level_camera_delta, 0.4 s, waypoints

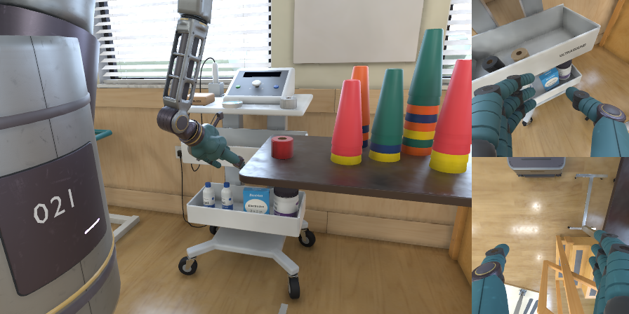R 373 75 309, 0 100 0, 30 0 95, 202, tips 0 -119 232, 37 116 235, 0 116 235, -37 116 235. L -38 431 1217, 47 62 63, 73 14 -67, 75, tips 0 53 232, 37 -50 235, 0 -50 234, -37 -50 235. Camera 1102, -1 33 95, 100 3 0

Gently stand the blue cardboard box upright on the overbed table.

R500538500500500500500 L500539500500500500499t500500500i500499500m500500500r500500500
